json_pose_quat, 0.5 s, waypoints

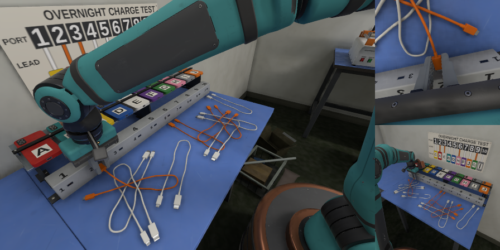R 782 -64 43, 10 -7 -99, 55 83 0, 15. Camera 526 227 403, 4 -80 -59, -100 -4 -2
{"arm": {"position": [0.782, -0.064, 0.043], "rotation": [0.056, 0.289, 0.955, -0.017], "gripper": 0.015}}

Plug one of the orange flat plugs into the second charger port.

{"arm": {"position": [0.787, -0.068, 0.043], "rotation": [0.061, 0.289, 0.955, -0.019], "gripper": 0.030}}
